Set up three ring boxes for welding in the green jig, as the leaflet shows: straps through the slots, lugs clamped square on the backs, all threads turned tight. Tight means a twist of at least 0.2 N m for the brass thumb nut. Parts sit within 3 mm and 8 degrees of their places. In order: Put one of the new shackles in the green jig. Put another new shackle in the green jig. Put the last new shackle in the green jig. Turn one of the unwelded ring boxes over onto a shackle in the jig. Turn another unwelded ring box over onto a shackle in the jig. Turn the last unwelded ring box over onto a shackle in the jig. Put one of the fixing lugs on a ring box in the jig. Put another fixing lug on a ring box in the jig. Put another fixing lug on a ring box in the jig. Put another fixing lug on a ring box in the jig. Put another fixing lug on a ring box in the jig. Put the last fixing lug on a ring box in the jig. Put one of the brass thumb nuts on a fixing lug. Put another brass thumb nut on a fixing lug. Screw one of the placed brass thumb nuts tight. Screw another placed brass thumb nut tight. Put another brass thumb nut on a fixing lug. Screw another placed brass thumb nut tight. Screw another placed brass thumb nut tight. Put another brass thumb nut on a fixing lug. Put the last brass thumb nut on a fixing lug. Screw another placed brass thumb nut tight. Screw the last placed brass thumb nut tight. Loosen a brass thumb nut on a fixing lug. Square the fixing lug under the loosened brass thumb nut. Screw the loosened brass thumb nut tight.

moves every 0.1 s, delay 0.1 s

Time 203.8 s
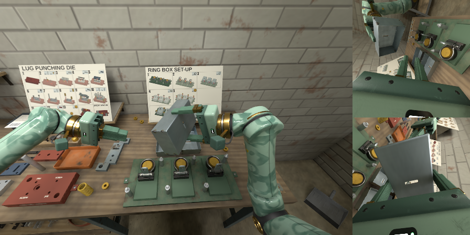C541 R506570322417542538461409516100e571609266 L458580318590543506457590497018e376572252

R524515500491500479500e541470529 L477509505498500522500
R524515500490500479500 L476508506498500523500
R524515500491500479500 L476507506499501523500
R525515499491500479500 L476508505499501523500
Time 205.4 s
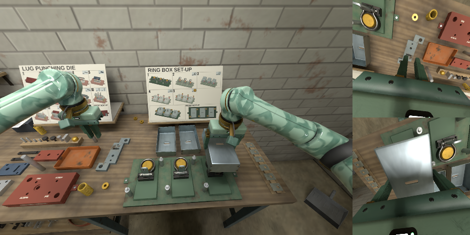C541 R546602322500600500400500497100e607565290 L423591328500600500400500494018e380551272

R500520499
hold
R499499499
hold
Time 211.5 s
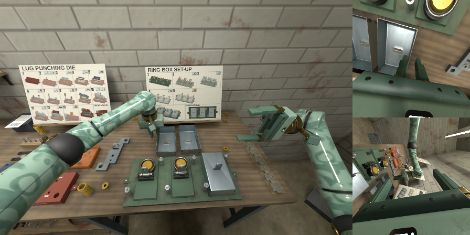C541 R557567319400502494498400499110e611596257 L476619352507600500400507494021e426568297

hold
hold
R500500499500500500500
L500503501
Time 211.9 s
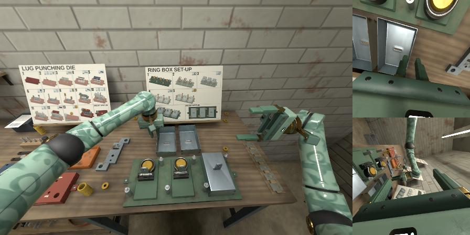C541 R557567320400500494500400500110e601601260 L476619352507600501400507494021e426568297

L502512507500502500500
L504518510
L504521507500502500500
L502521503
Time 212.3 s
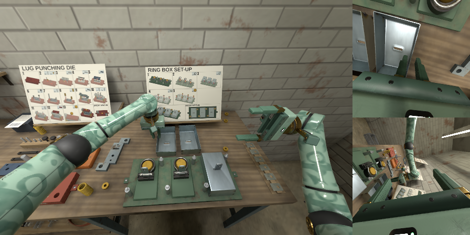C541 R557568320400500494500400500110e601601260 L477625355507600500400507496021e430569297

L501519500
L501516500
hold
hold
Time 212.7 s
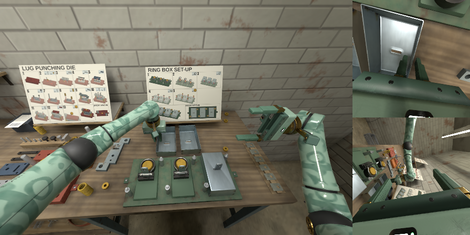C541 R557567320400500494500400500110e601601260 L478633356507600500400507497021e434572296

hold
L499500499500500500479
hold
hold
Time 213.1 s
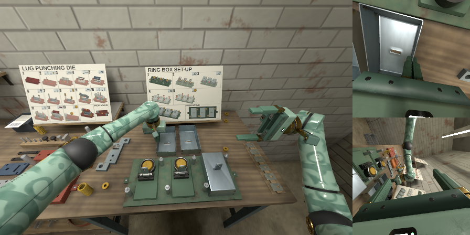C541 R557567320400500494500400500110e601601260 L478633356507600500400507497002e434573296

hold
hold
hold
L501496498499500498500
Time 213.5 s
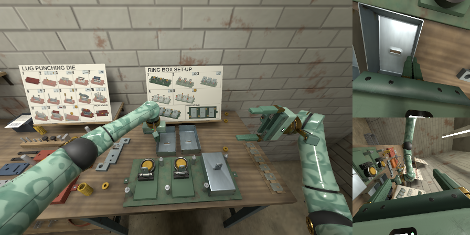C541 R557567320400500494500400500110e601601260 L478633356506600500400506497002e434572296

L501493496497500498500
L501490493495500499500
L502489490496500499500
L502492489498500499500
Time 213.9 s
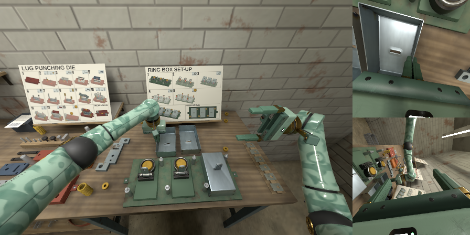C541 R557567320400500494500400500110e601601259 L478631353507600495400506497002e434572296

L500493488
L501493490
L501492493
L501485497
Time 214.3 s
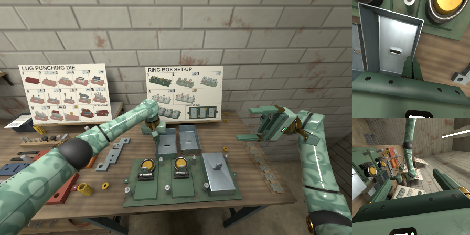C541 R557567320400500494500400500110e601601260 L478629349507600494400506496002e430572296

L500476499
L500471500499499498500
L500469499
L501461499
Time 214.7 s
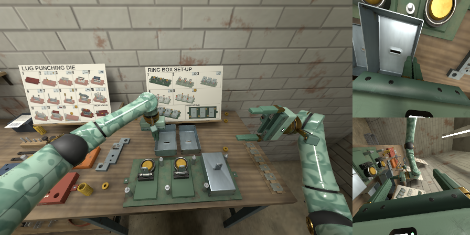C541 R557567320400500494500400500110e601601260 L478620349507599493400507496002e428569297

L502456499501500497500
L504459493501499490500
L506467487501499482500
L507476484501499478500
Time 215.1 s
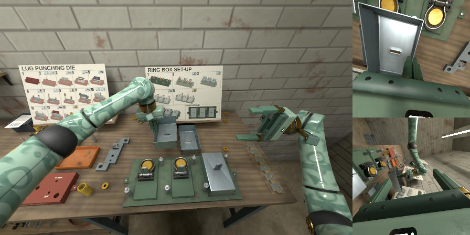C541 R557568320400500494500400500110e601601259 L479603347516598494401516496002e423562298

L508482483502499477500
L509484483502499477500
L508484483501499477500
L507483483501499477500e482526477
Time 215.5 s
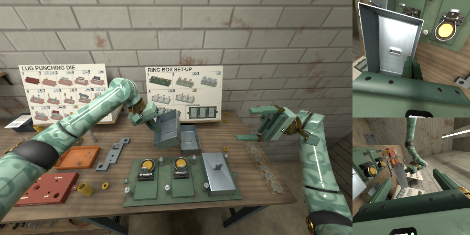C541 R557568320400500494500400500110e601601260 L483596340547588497412547495002e411568291

L507483482502499477500
L507483482502499477500
R498499499 L507483483502499477500
R487496498 L506483483501499477500
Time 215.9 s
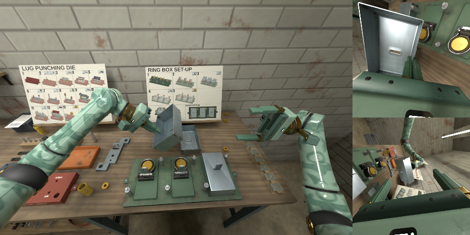C541 R557568320400500494500400500110e601601260 L485589332574567501433574496002e404579282

R473494497 L506483483501499477500
R459493496e473511507 L505482483501499477500
R449491496e465513509 L505482483502499477500e506528472
R445490496e462511510 L505482483502499477500
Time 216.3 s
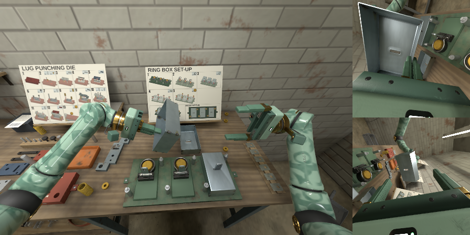C541 R544565319400500494500400500110e595604261 L488582325592539503461592497002e402589270

R444490495e460509509 L505482482501499477500
R444490495e459507508 L504482483501499478500
R447490495e460505508 L503482484502499479500
R458493496e467503505 L503486487501499483500
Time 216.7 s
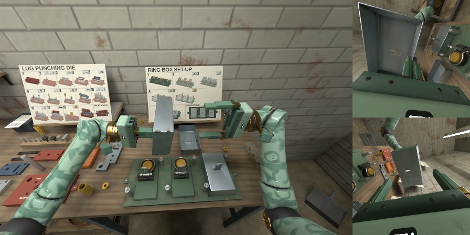C541 R519561317400500494500400500110e578608265 L489575318600507505493600499002e406601258

R471495498e477501503 L502490491501500489500
R486497499 L502494495500500494500
R496499499 L501497498500500498500
hold
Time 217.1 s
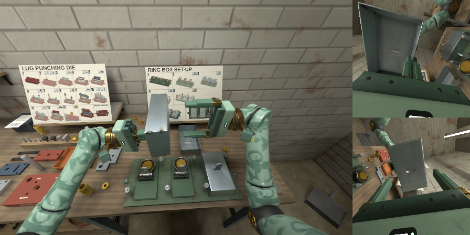C541 R509560317400500494500400500110e568609267 L490572315600493506507600500002e411606251

hold
R487500499
R475501499501501500500
R472500498e474501497
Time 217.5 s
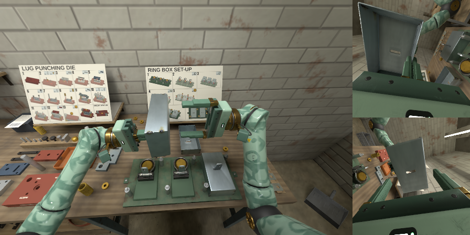C541 R505560317400500494500400500110e566609267 L490572315600494506506600500002e411606251

R475500498e475501497
R478500498500501500500
R481500499
R489499499
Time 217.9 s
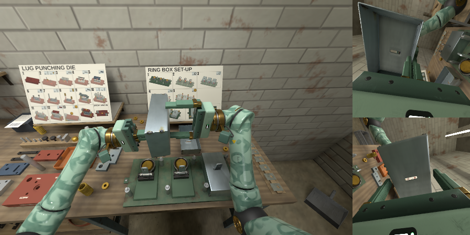C541 R494560316400500496500400499110e556609266 L490572315600494506506600500002e411606251

hold
hold
R501500499500500500460
R500500499500500500460
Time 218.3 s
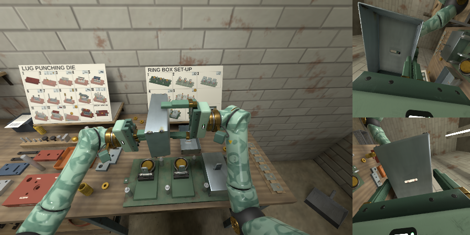C541 R492560316400500496500400499110e554609266 L490571315600494506506600500002e411606251

R500499499500500500460
R500499499500500500490
R500499499500500500490 L501499499500500499500
R500499499500500500490
hold
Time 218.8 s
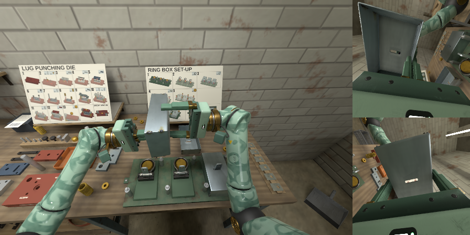C541 R493560316400500496500400500100e554609266 L490571315600493506507600500002e411606251

L500499499500500499500
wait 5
R500498499
hold
hold
L500500499500500500516
hold
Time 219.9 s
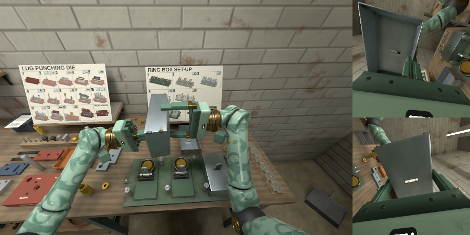C541 R492560316400501496499400500100e554609266 L490571315600493506507600500002e411606251

hold
hold
L498499500
L488500499
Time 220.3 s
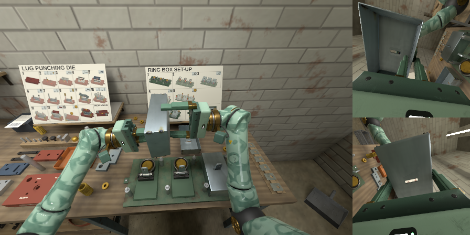C541 R492560316400501496499400500100e554609266 L490571315600493506507600500018e411606251

L475501498
L460504498500500502500
R500499499500500500500 L452505499500500505500
R501502500501500495500 L460507502499500512500
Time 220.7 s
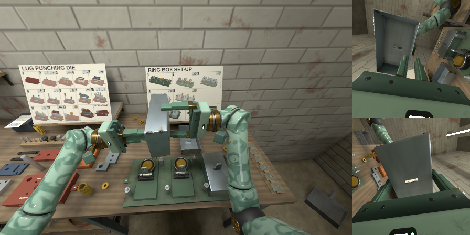C541 R492560316400501496499400500100e554609266 L477573314600495506505600500018e404604248

R502507500501500490500 L472509505499500519500e470475507
R505513500501500485500e518493514 L478510506499500522500e474472512
R506516500501500481500e523490518 L479510506499500523500e475470513
R506517501501500478500e526486522 L478510506499500523500e478469513
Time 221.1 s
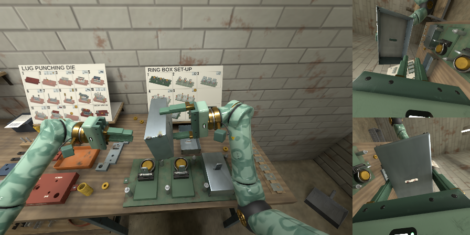C541 R494565316402520496480402498100e560608270 L464577316597523506477597499018e391594249

R506518501501500478500e526483524 L477510506498500523500e481470513
R507518501502499478500e525481524 L476509506498500523500
R508517501502499478500e522479523 L477509506499500523500
R508516501501500478500e519476523 L477508506499500523500
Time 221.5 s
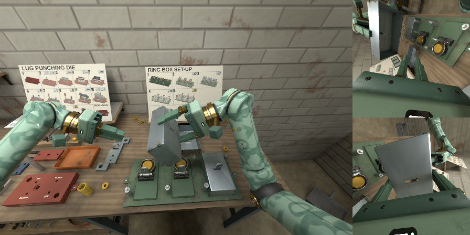C541 R496573317415552496448414496100e571600280 L454581319584554505446584496018e382581255

R509516501501500478500e517474522 L476508506499501523500
R509516501501500478500e514473522 L475508506498501523500
R510516501501500478500e511471522 L475508505498500523500
R510515501502499478500e507471521 L476507505499500522500
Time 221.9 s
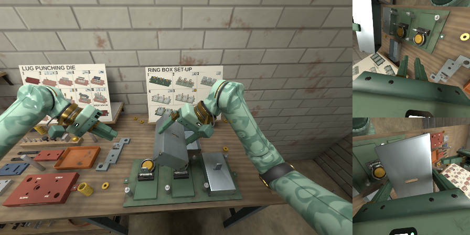C541 R500582318437578497422437496100e578589290 L444585323561579503421561495018e379570261

R510514501502499477500e504469520 L475506505499500523500
R510514501501500478500e501468519 L474506506499500523500
R511513501501500478500e498469518 L475506506499500522500
R511513501501500477500e494468517 L475506505499500522500
